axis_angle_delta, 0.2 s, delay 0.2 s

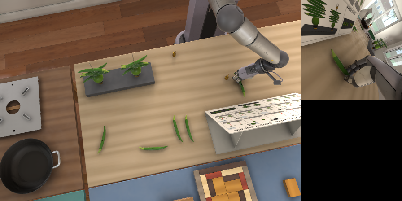R 450 -59 13, -12 -6 -99, 4 -100 5, 6, tips 12 30 104, 20 48 105, 5 49 105, -9 34 52. Base. Camera 823 -505 1109, -31 2 -95, 18 98 -3

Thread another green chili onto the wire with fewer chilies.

position: -0.2 -0.7 1.4; gripper: 0.0; thumb: 0.2 1.4 -0.5; index: -0.1 -0.6 -0.2; middle: 0.0 -0.5 -0.2; ring: 0.0 0.0 -0.2
base: 0.0 0.0 0.0
